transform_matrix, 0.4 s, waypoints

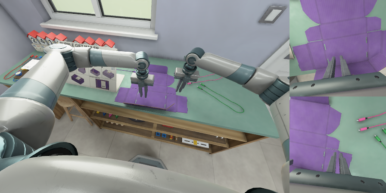R 633 -117 866, 0 6 -100, 5 -100 -6, 12. L 551 108 855, -5 -4 -100, -1 -100 4, 19. Base. Head 11 54. Camera 129 14 1449, 57 12 -82, 20 -98 0
right matrix: 0.999 0.045 0.002 0.633 0.045 -0.997 0.061 -0.117 0.005 -0.060 -0.998 0.866; gripper: 0.012
left matrix: 0.999 -0.005 -0.053 0.551 -0.008 -0.999 -0.042 0.108 -0.053 0.042 -0.998 0.855; gripper: 0.019
base: 0.000 0.000 0.000
head: 0.200 0.950

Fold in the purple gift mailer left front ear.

right matrix: 0.999 0.047 0.001 0.583 0.047 -0.998 0.028 -0.089 0.002 -0.028 -1.000 0.824; gripper: 0.084
left matrix: 0.984 0.032 -0.174 0.453 0.010 -0.992 -0.123 0.139 -0.176 0.120 -0.977 0.905; gripper: 0.000
head: 0.189 0.947
